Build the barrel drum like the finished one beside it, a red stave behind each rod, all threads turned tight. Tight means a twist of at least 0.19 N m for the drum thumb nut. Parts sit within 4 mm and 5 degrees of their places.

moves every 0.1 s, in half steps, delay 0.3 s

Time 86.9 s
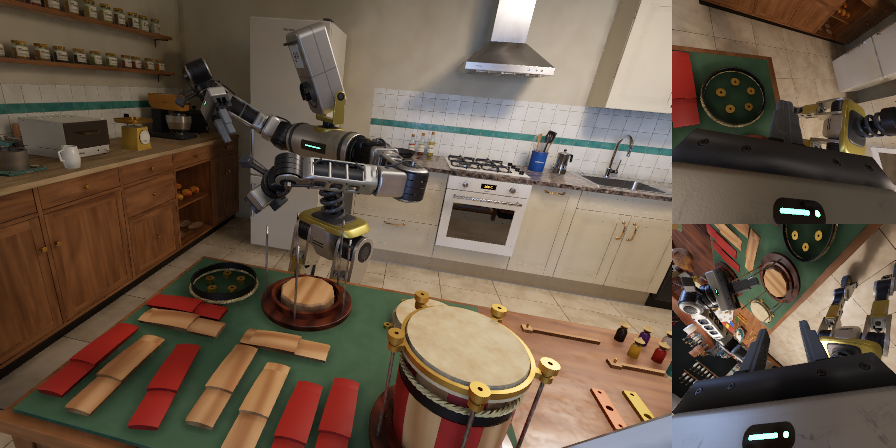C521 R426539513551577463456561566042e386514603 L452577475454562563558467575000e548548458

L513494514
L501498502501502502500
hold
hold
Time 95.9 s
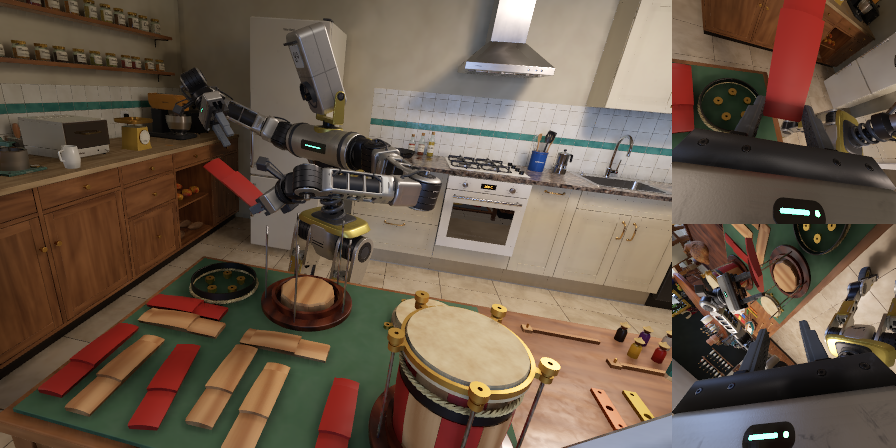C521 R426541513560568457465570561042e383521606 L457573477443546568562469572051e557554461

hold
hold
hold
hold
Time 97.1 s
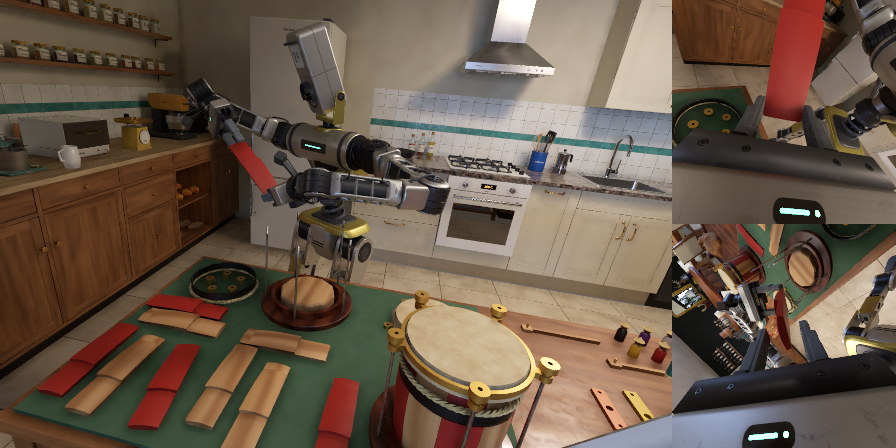C521 R436545504564562454471575559042e382523598 L462570485444537574571476566051e562556462

hold
R500500500500500500460
R500500500500500500460
R500500500500500500461
hold
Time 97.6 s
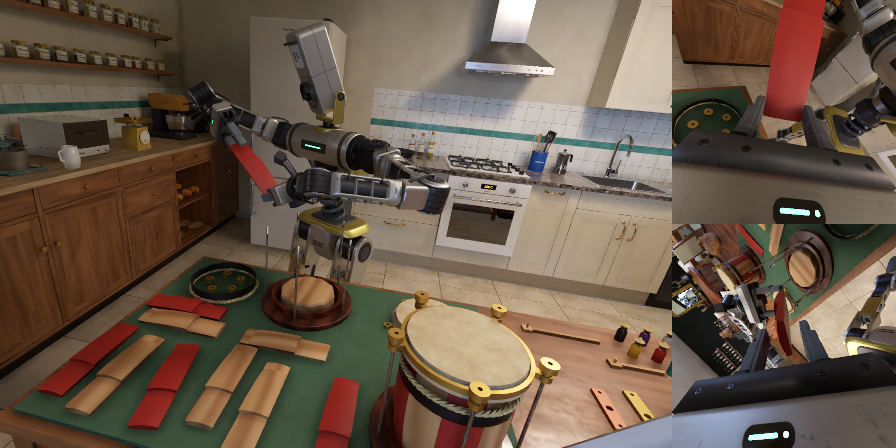C521 R437546503564562454471575559042e383523597 L461570485444537574571476566051e562556462

hold
hold
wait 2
L500500500500500500520
hold
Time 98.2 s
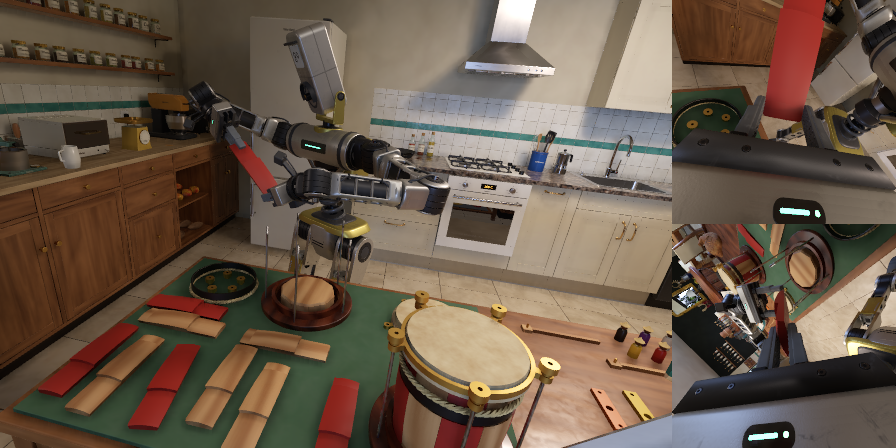C521 R437546503564561453471575559012e382523597 L462570485444537574571476566051e562556462

hold
hold
R499498502 L503498495
R497500503 L510492484
R496502507 L517488474
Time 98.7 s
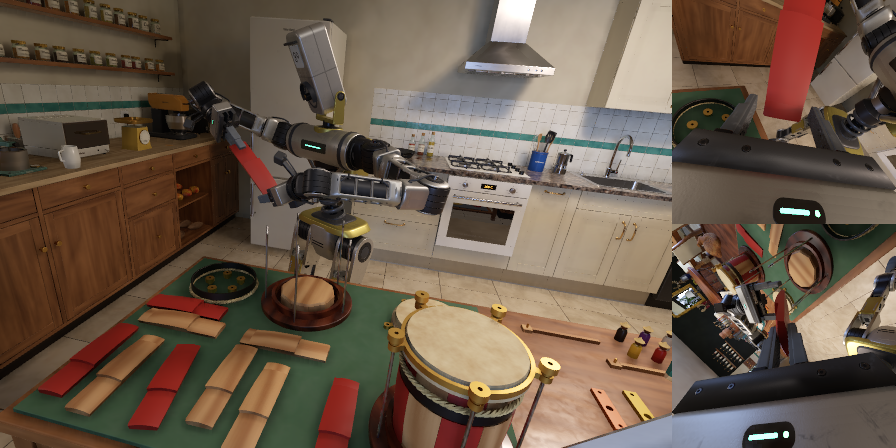C521 R437546503564562454470575559012e383523597 L461570485444537574571476566071e562556462

R494504509 L523484469
R494504509 L527480460499498498500
L533476447498494491500e514480504
L538476427497488481500e514476504
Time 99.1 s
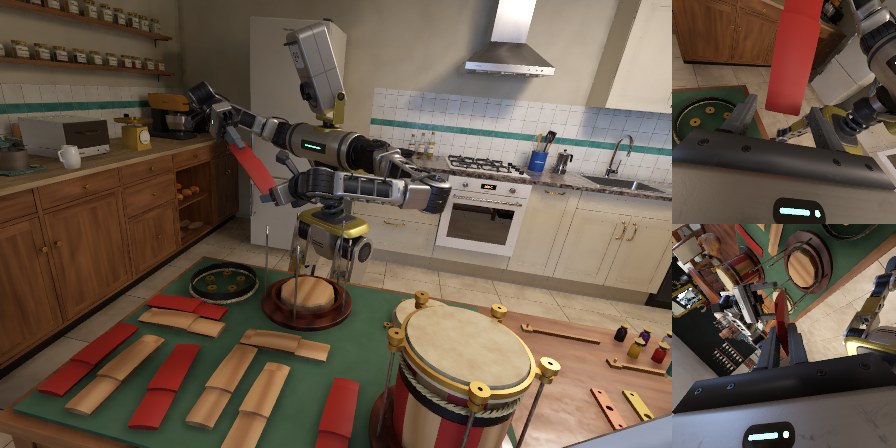C521 R436546504564562454470575559012e382523599 L464568481444537574571476566071e564555463

L542478406497476466500e504472499
L546486390496466453500
L547496386495460451500
L542506397494460455500
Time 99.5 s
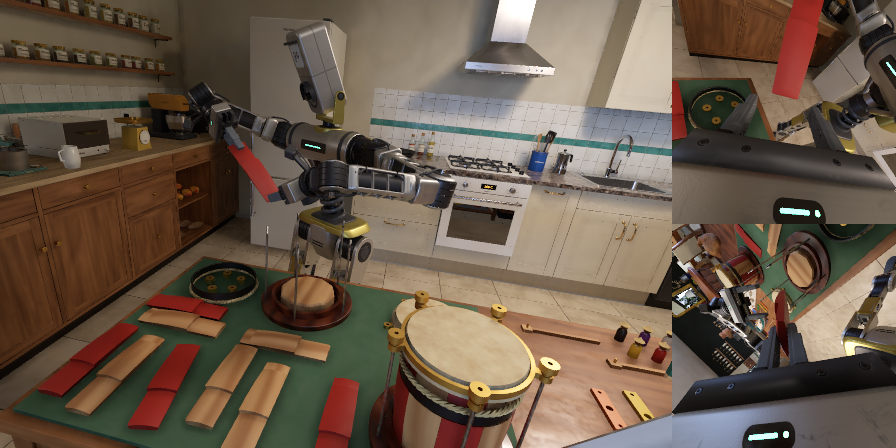C521 R435547505564562454470575559012e382524599 L471564471444542571566472569071e566552464

L535512416493464463500
L528516433493468471500
L523518444494472478500
L527526439494468478497
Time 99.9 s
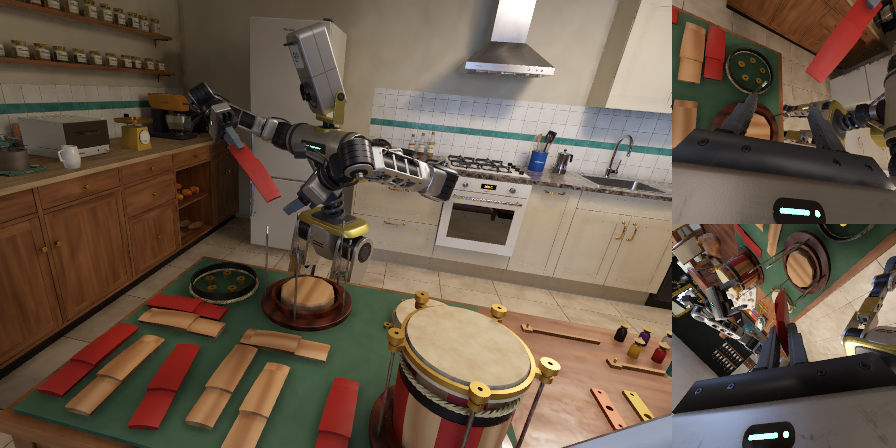C521 R435547505564562454470575559012e382524599 L482563446444565552529456585071e565547463

L535538423491458471500
L543550408490448466500e503490503
L544560404488442468500
L546570407485438471500
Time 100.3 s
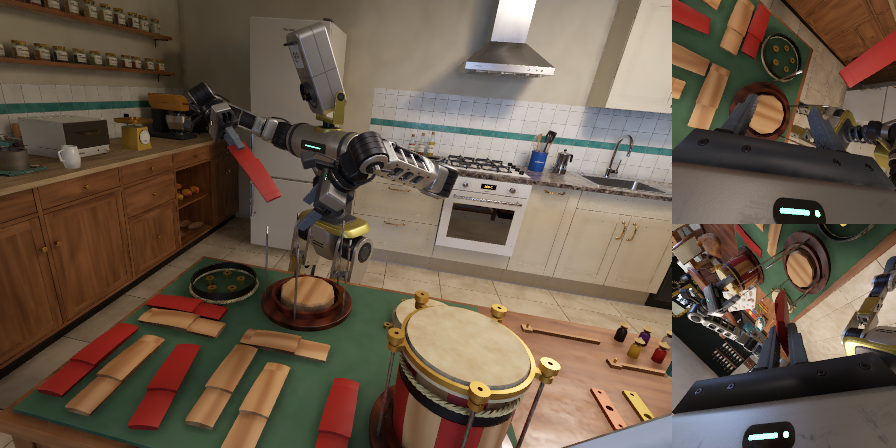C521 R435547505564562454470575559012e382524599 L488568433447577536500457590068e565546463

L546578413483436473500
L545584419481436476497
L544588423479436480497
L543594427475434485500
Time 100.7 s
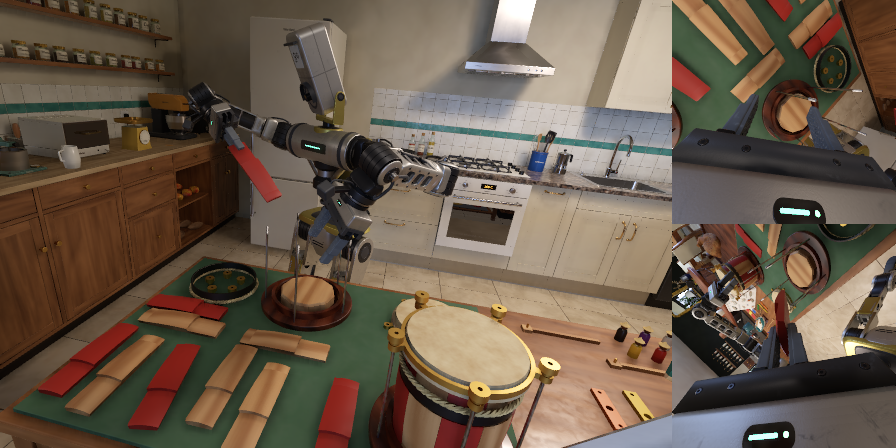C521 R435547505564562454470575559012e382524599 L498581413457590508452470583068e567546464

L541600432474434489500
L539600440473440491500
L535596447472446495500e494518498
L524588463478460498500e487516494
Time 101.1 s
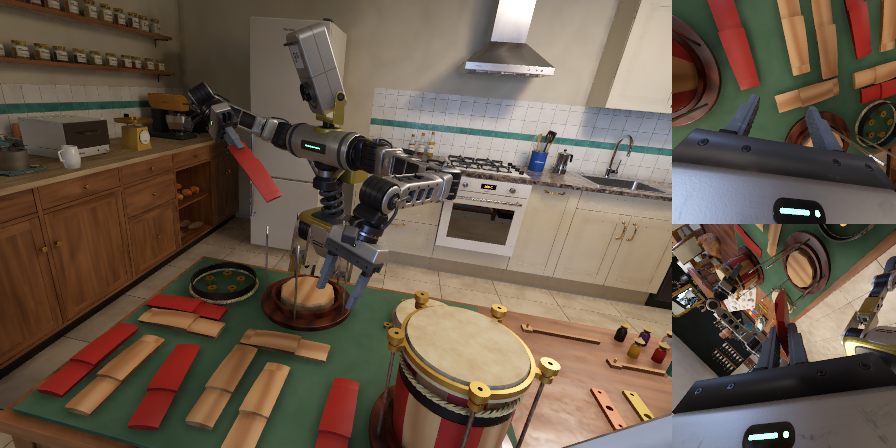C521 R435547505564562454470575559012e382524599 L508600397474594477416490553065e569550465

L513578483488478499500
L503556497
L499526502
hold
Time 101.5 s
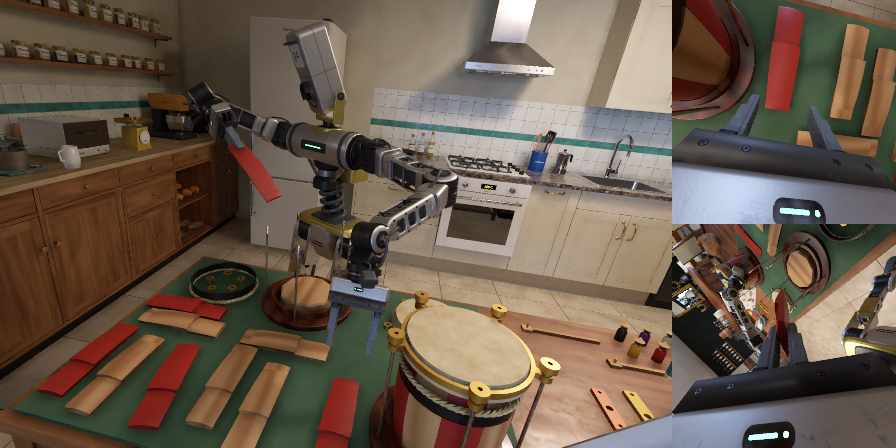C521 R435547505564562454470575559012e382524599 L515620387490589455402500522065e567553464

hold
L500500500
hold
hold
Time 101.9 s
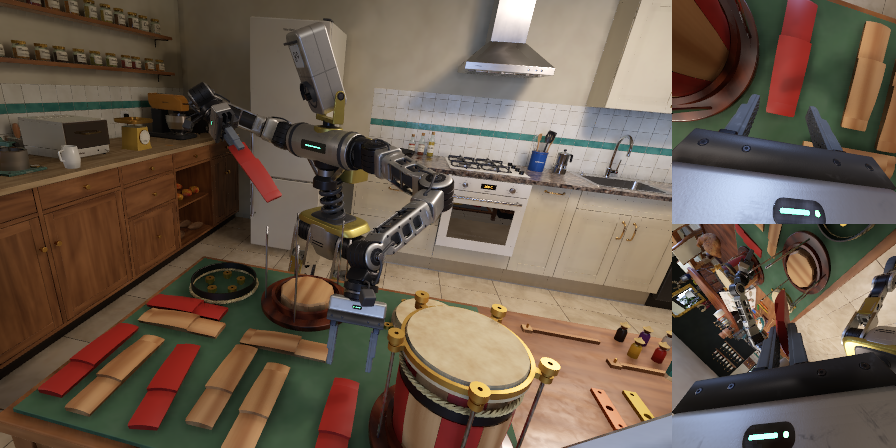C521 R435547505564562454470575559012e382524599 L515625387491588454402500521065e566555464

L498518499
L498536499
L500544500
L500542500
L500540500
L500534500
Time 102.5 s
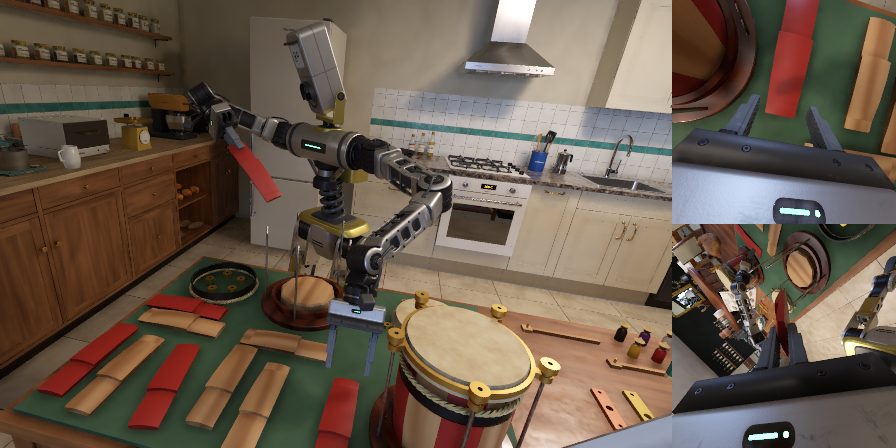C521 R435547505564562454470575559012e382524599 L515630387490588454402500521065e564557463

L498520499
L500508500
hold
hold
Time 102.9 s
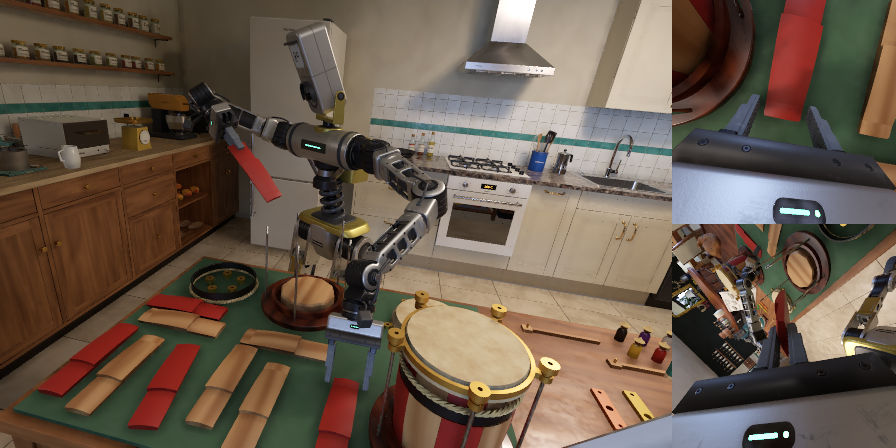C521 R435547505564562454470575559012e382524599 L515638387490588454402500521065e562559463

hold
L500500500500500500460
L500500500500500500460
L500500500500500500460
L500500500500500500490
L500496500500500500490
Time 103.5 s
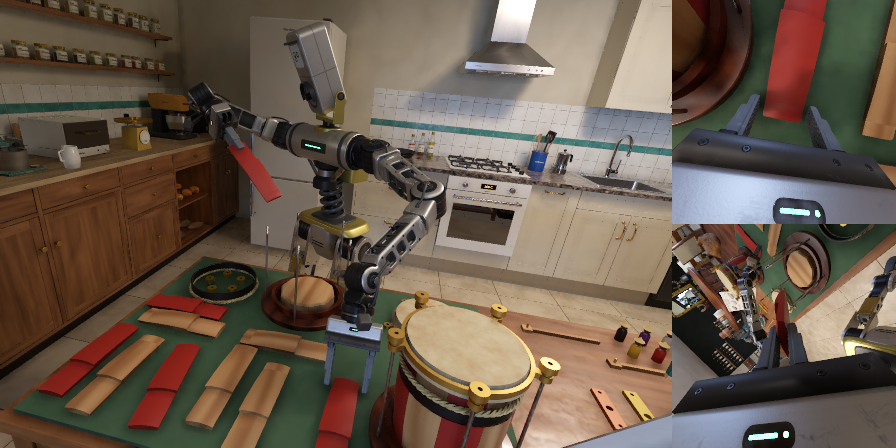C521 R435547505564562454470575559012e382524599 L515638387490588454402500521051e562560463

L500474500500500500490
L500446500
L499428502499506498500
L496420507498514491500
L494404515500526485500
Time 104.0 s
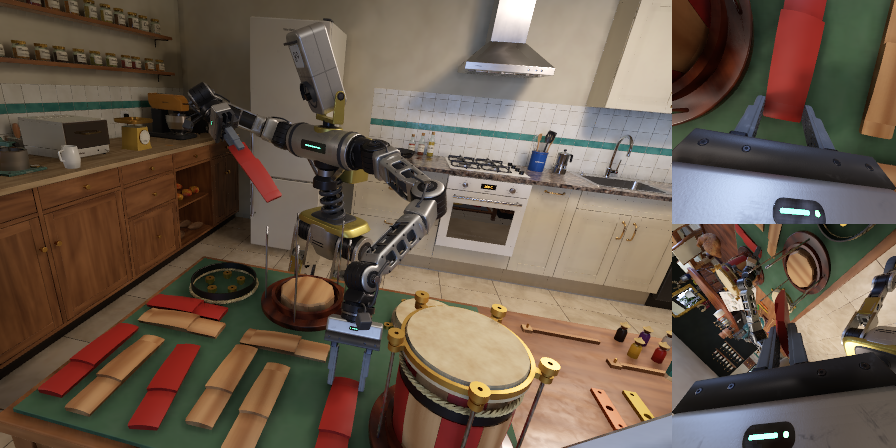C521 R435547505564562454470575559012e382524599 L515634387490589454402500521051e564558463

L494390523499538479500
L493384533500546477500e525464509
L491386543500552475500e521466508
L490390553501554473500e516472510
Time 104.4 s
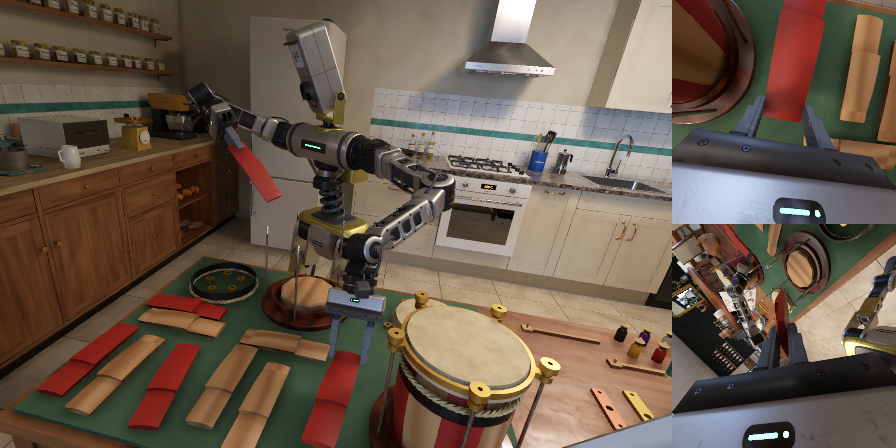C521 R435547505564562454470575559012e382524599 L514619389491589455405506531051e567553464

L490394561503556472500e509476506
L490400570505560472500
L490408574507562473500
L491424570509556475500
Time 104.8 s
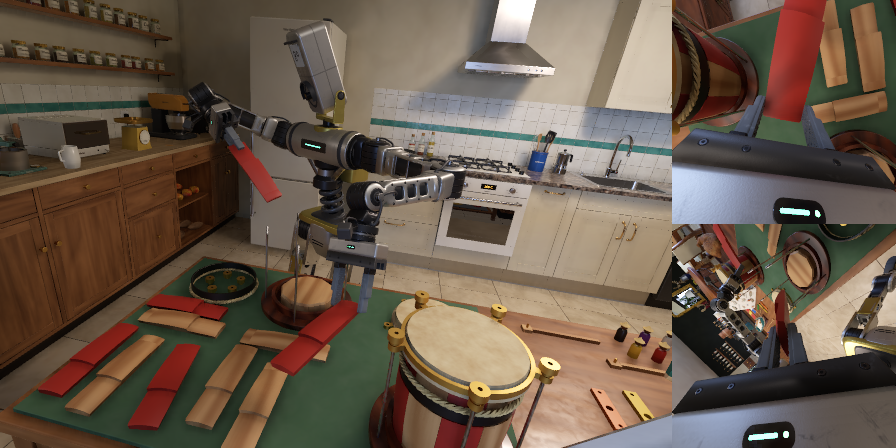C521 R435547505564562454470575559012e382524599 L512592399492591460429523566051e573545467

L494440562510550480500
L494456552508540486500
L494466544507534488500
L494466552507540488500
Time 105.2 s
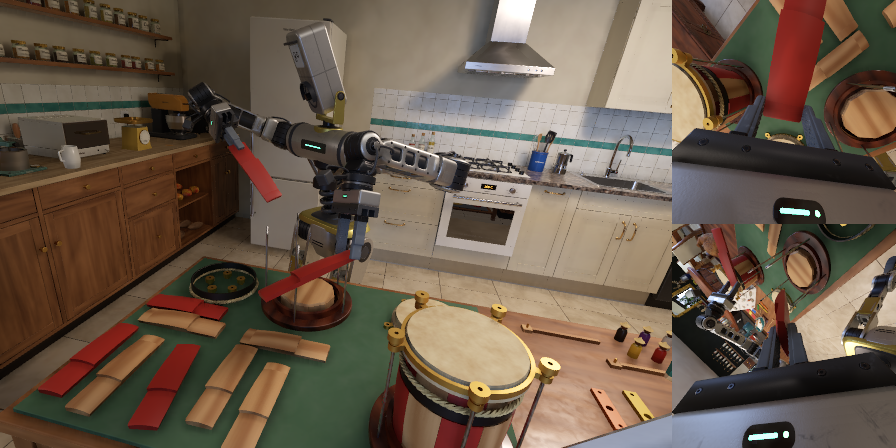C521 R435547505564562454470575559012e382524599 L510574414494595468467528590051e573542467

L494460567510550484500
L498456576515558483500
L499460581519562484500
L499466581520564487500e498480501
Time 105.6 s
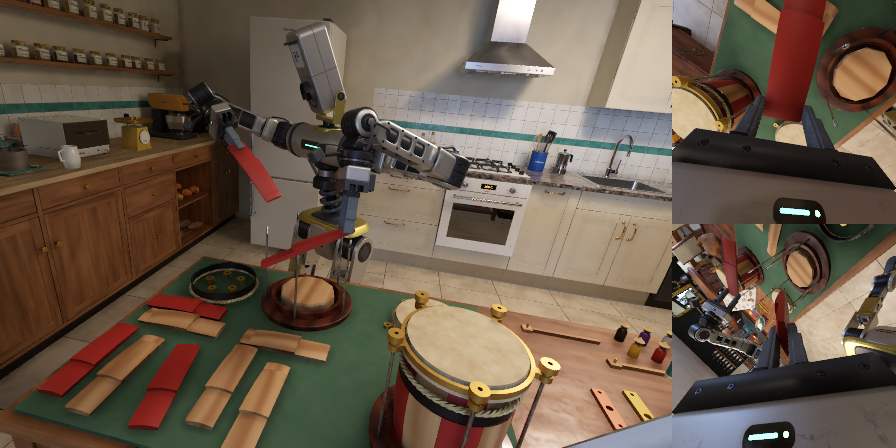C521 R435547505564562454470575559012e382524599 L509566425495597476499524597051e572540467

L500472577520562489500e499474504
L503478565519556493500e502472507
L503486551516544494500e504474507
L500494529511526499500
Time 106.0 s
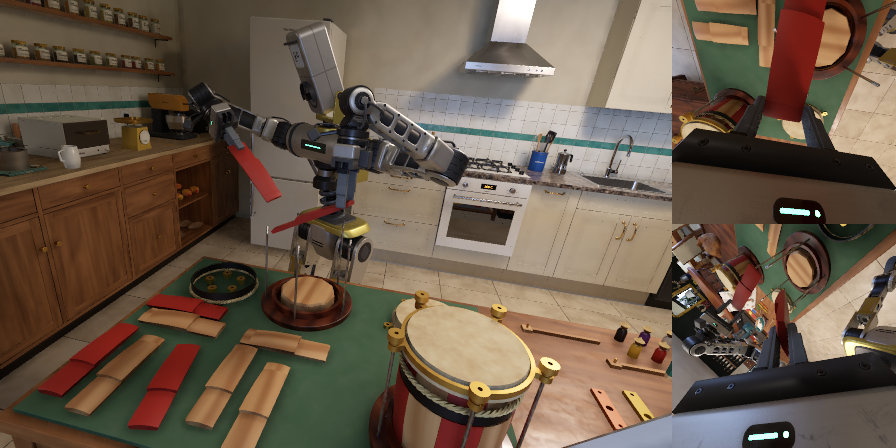C521 R435547505564562454470575559012e382524599 L508558442498600490545510589051e571536467

L499498510
hold
hold
hold
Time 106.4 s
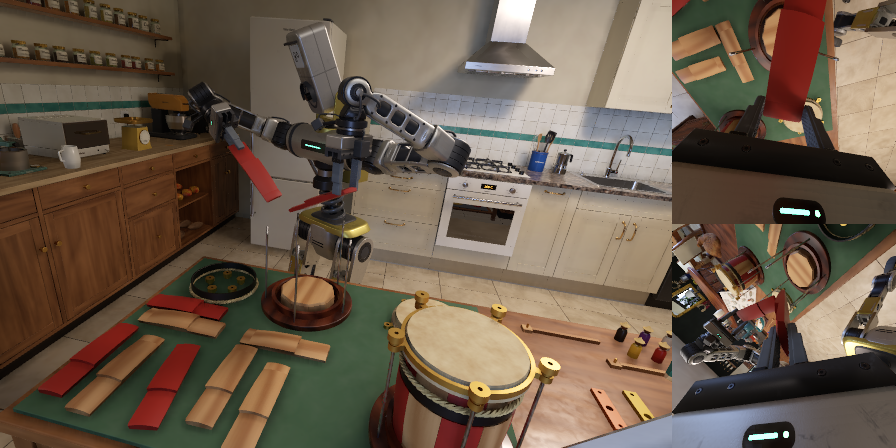C521 R435547505564562454470575559012e382524599 L509555451500600500567500574051e571532468

B499500505
B499500513
B500500523
L502500501 B501500532
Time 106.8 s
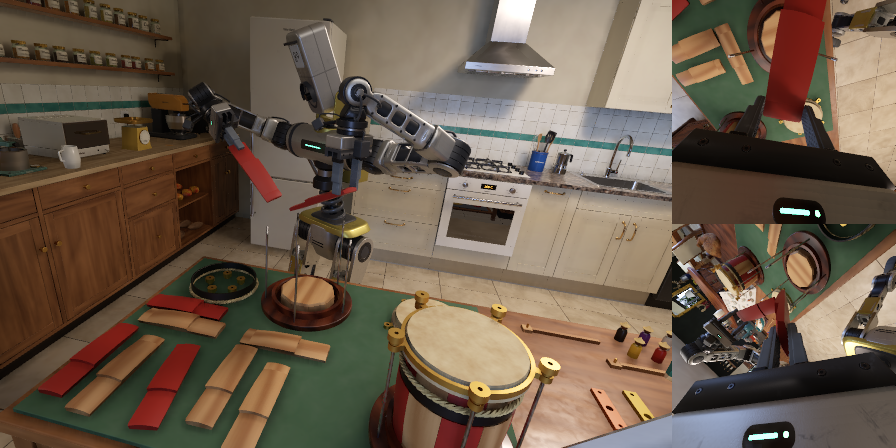C521 R436547505564562454470575559012e382524599 L509555451500600500567500575051e572533468

R501500498 B500500541
L502500501 B500500549
B500500557
B500500564
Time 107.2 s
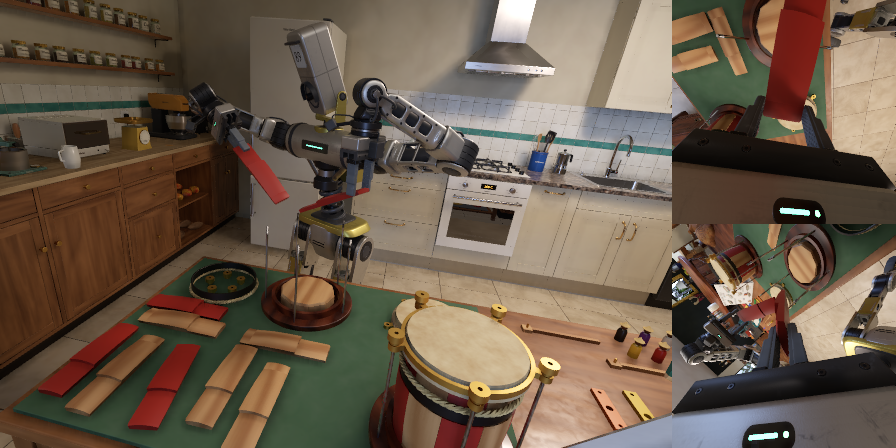C521 R442547499568562460465575556012e381524588 L521555452500600500560500580051e581533475

B500500570
R502498501 L502498501 B500500574
B500500578
B500500581
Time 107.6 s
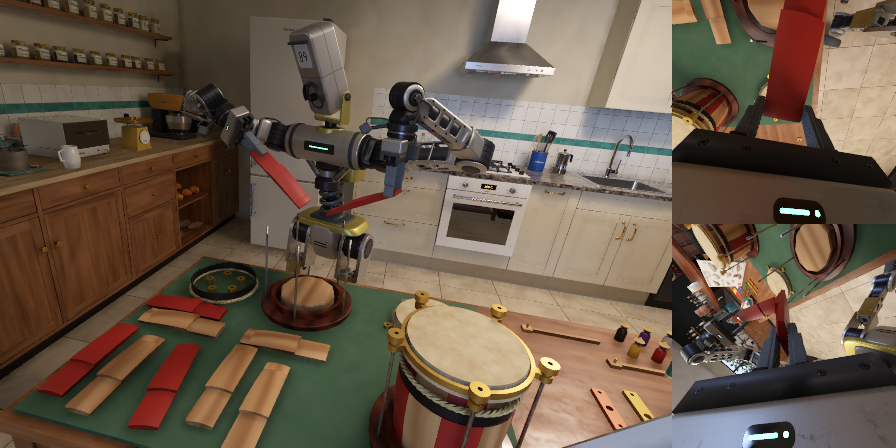C521 R458547489574562473455575549012e381524565 L544555458500600500544500590051e599533491

B500500582
R500500500 B500500583
B500500582
B500500581
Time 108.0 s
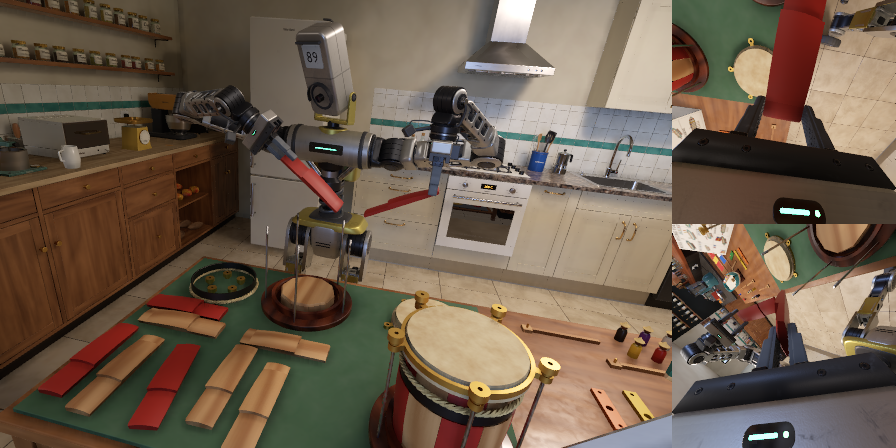C521 R481547481578562492445575537012e387524537 L571555471500600500521500598051e617533517

B500500578
B500500574
B500500569
B500500563
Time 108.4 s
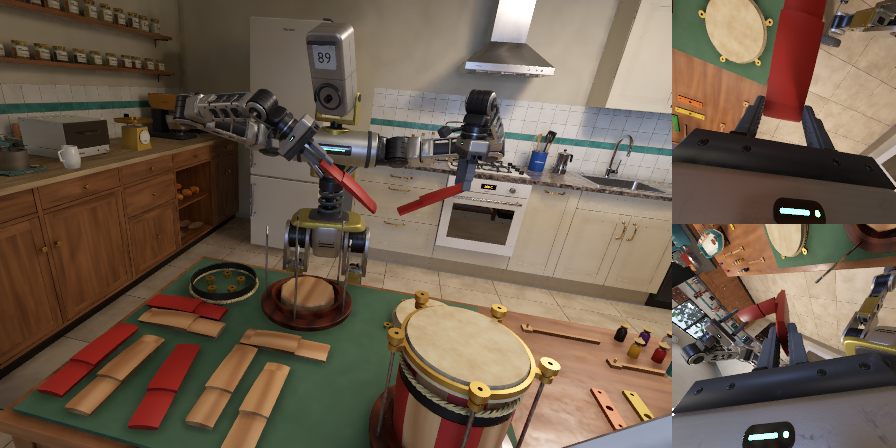C521 R504547479578562510438575523012e401524510 L595555491500600500497500600051e628533546

B500500556
B500500549
L498500499 B500500541
B500500532
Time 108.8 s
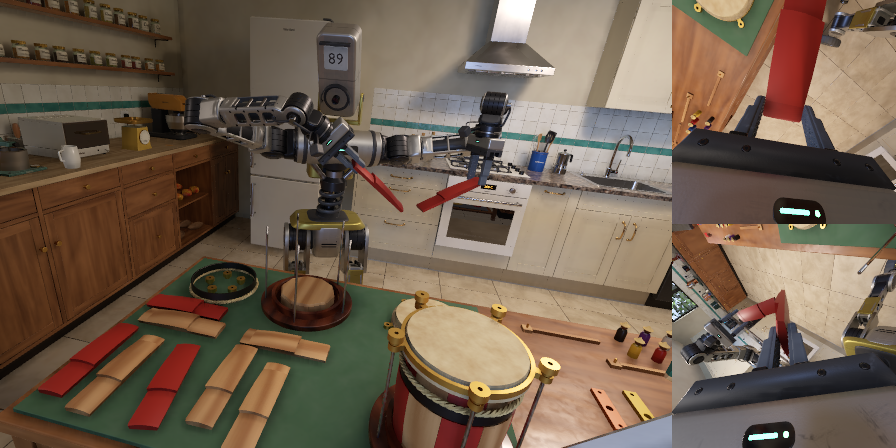C521 R523547481575562525434575510012e415524492 L610555510500600500478500598051e632533571

R498500499 B500500522
L499500498 B500500512
R496500499
hold
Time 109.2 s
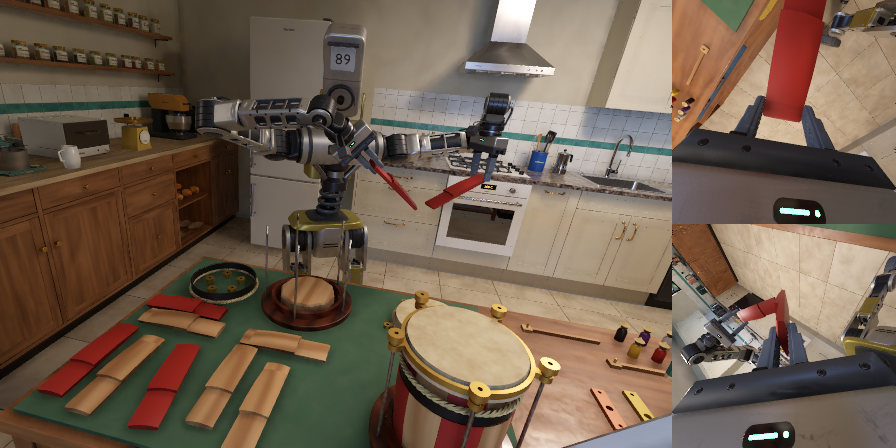C521 R533547484572562532434575504012e424524484 L616555521500600500469500595051e632533584

hold
hold
R490508491506508510500 L492500498
R480516482512516518500 L485502496
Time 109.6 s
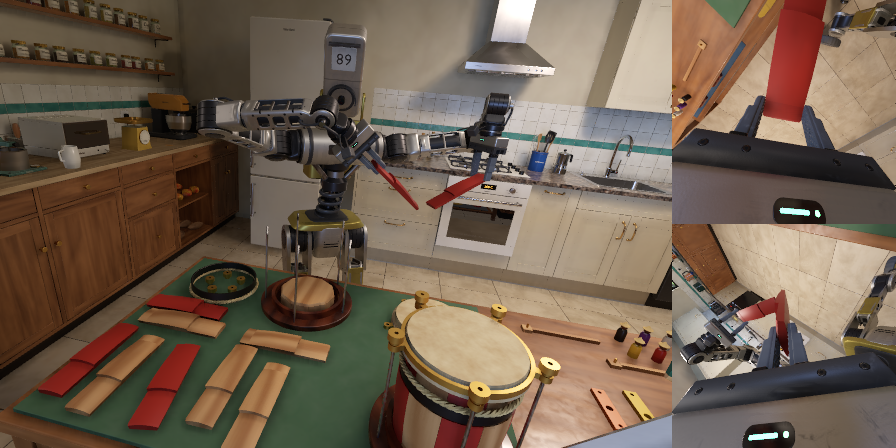C521 R533547484572562533434575503012e425524484 L616555521500600500468500595051e632533584

R475518479513518520500 L483504495
R479514480514516518500 L485504496
R480514482512516516500 L485502496
R480514482510516515500 L485502496
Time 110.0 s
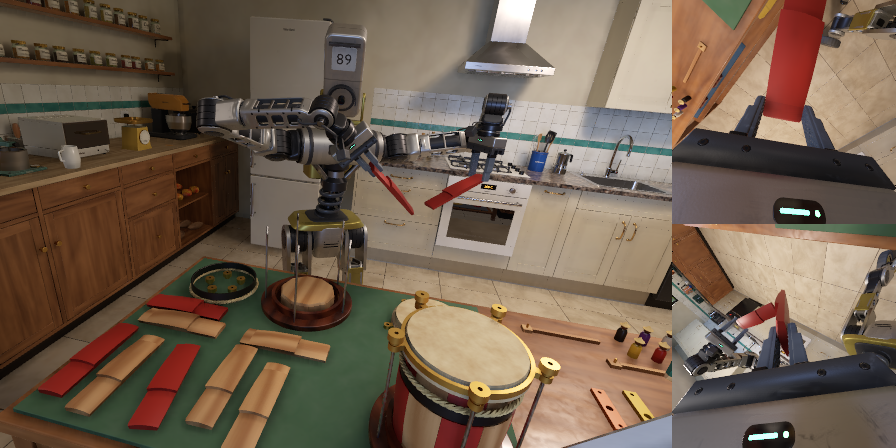C521 R530549481568567531427567514012e424522484 L614556521500600500468500595051e632532583

R477514479510518517500 L485502496
R479512480510518517500 L485502494
R478512482510518517500 L485502494
R478512482510518517500 L485504496
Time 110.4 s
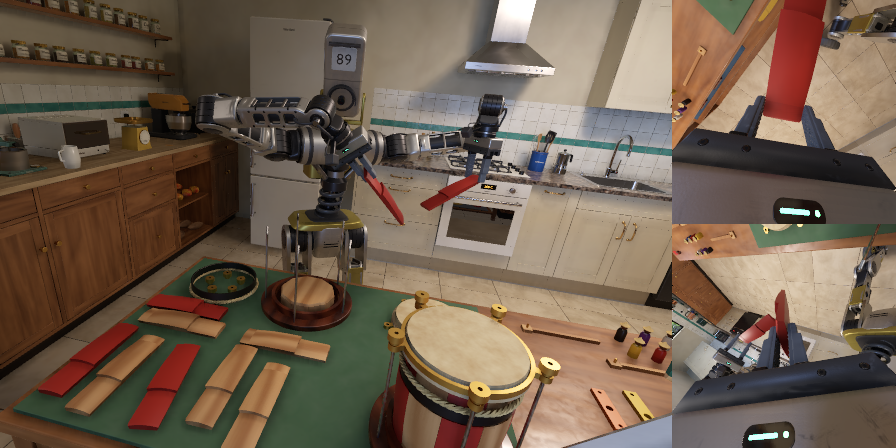C521 R525552476562573528422556528012e423521485 L611557520500600500468500595051e632532582

R476512481510518515500e500486506 L485504496
R478512482510518515500 L485502496
R479512480508520515500 L485502496
R479512480508520517500 L485502496
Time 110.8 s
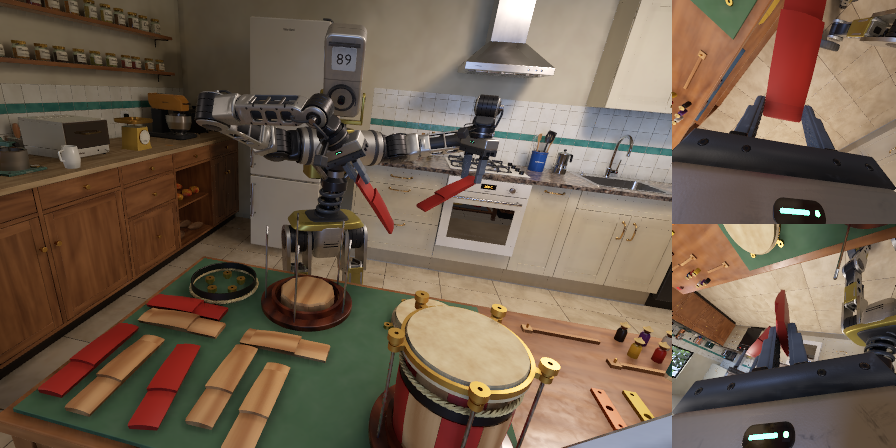C521 R521555472556578526420543543012e423519486 L608557518500600500468500595051e632531580

R476512481508518515500 L485504494
R478512482507518514500 L485504494
R478512482507520514500 L485502496
R478512482507520514500 L485502496
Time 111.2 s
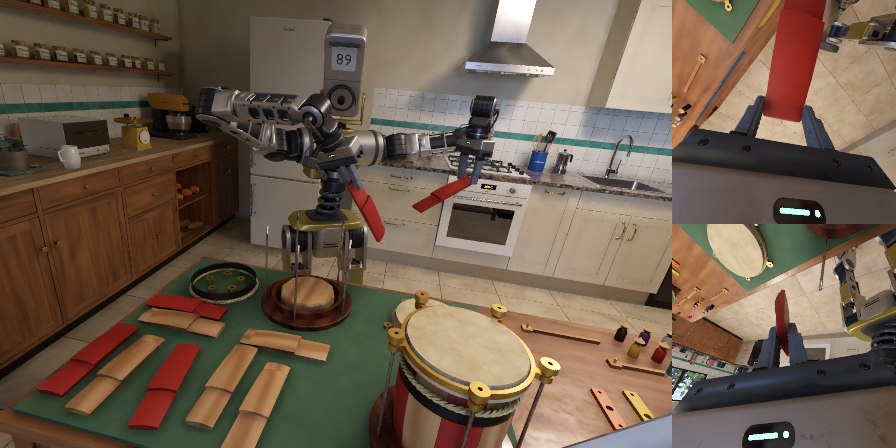C521 R516558468550583523423531556012e424517487 L604558517500600500468500595051e631531578

R476512481506520516500 L485502496
R477512479506520516500 L485502496
R479512480505522514500 L485502496
R478512482505522514500 L485504496
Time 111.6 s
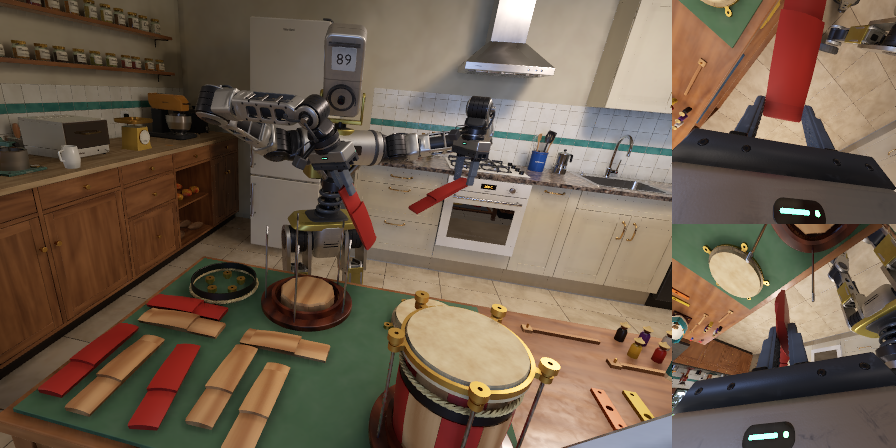C521 R511561464544588520429519568012e424515488 L601559516500600500468500595051e631530577

R478512482505522514500e505486505 L485504496
R478512482505522514500 L485502496
R478512482505522514500 L485502496
R478514482505522514500 L485504496
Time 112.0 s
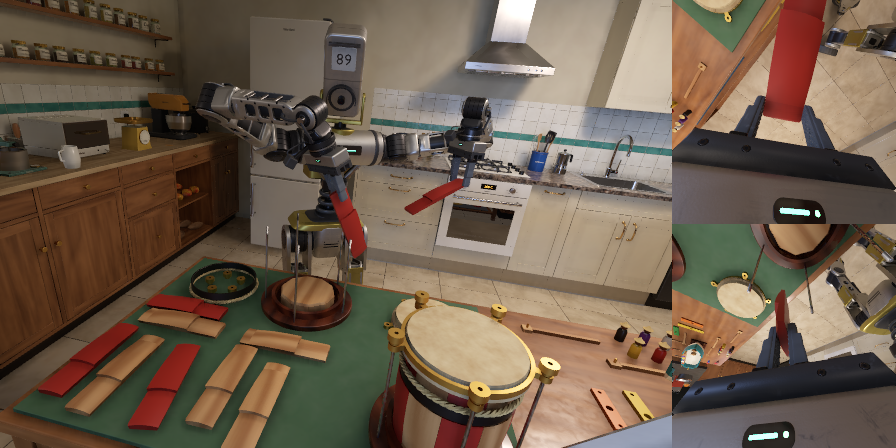C521 R506563460537591517440510579012e425514488 L598560515500600500468500595051e631530575

R480514480503520513500e505502497 L491502495
R480512482503520513500e502508494
R480514482503522513500e503506495
R480514482501524513500
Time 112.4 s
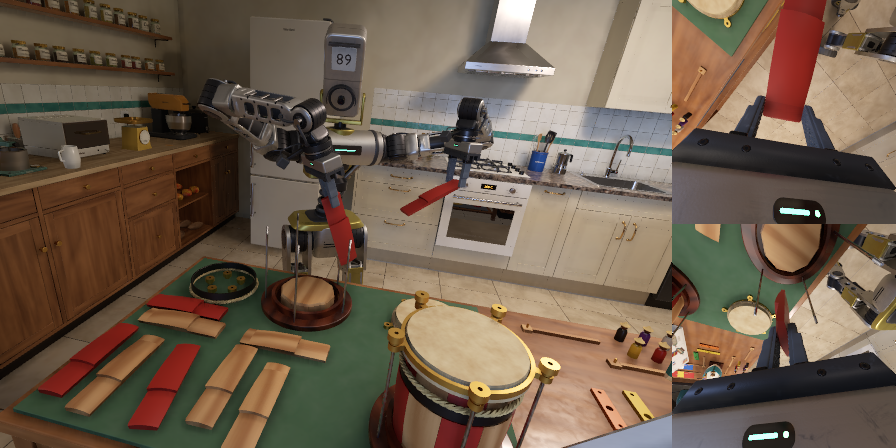C521 R502566455530594514453502588012e426513488 L595560514500600500468500595051e630529573

R482514483501522513500
R482514483501522513500
R480516482501524513500
R480518482499524512500e505504495
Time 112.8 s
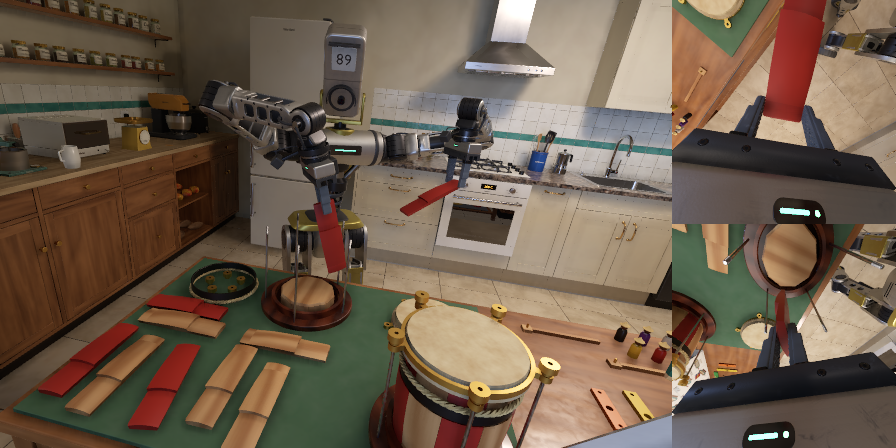C521 R498569451523597511468497595012e427513488 L595560514500600500468500595051e630529573

R484516483499524512500e504510493
R484518483499524512500e506508491
R484518483499524512500
R483518485499522512500
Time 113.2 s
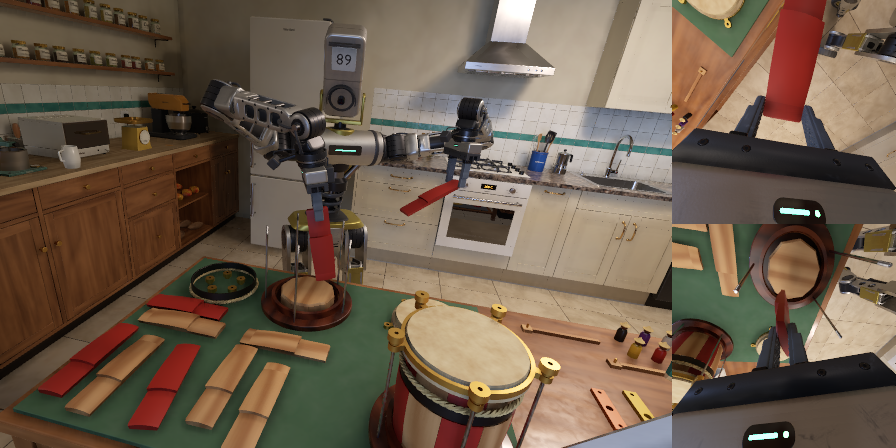C521 R494573448515599507486495599012e428514487 L595560514500600500468500595051e630529573

R485518486497522512500
R486520484497524512500
R486522484497526512500
R486522484497526512500
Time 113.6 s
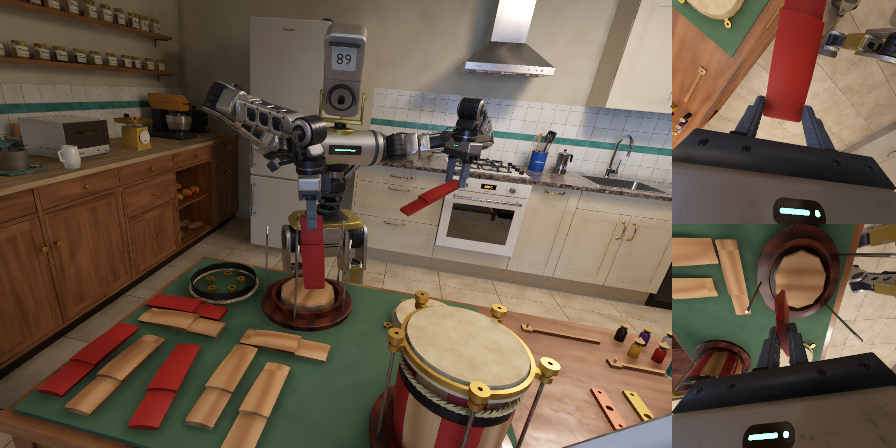C521 R491577444507600503503496600012e430514486 L595560514500600500468500595051e630529573

R490514489496516507500
hold
hold
hold
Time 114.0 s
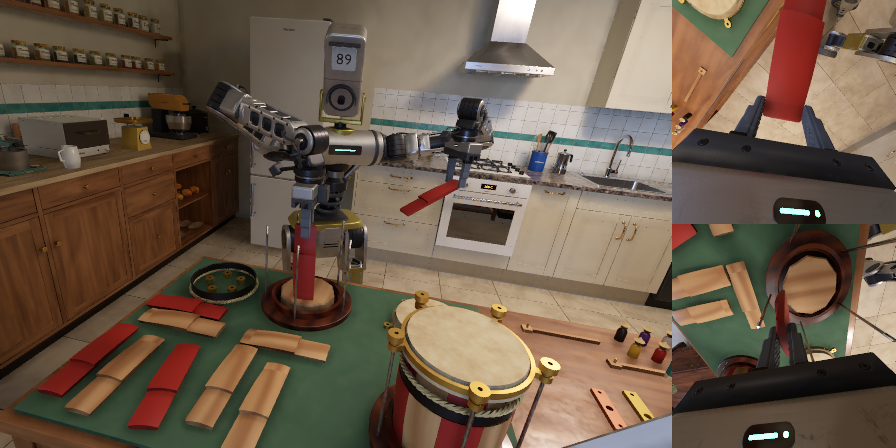C521 R488581441500600500520500598012e433514485 L595560514500600500468500595051e630529573

hold
R494510500500502500500
R487522501
R489528501
R497526503
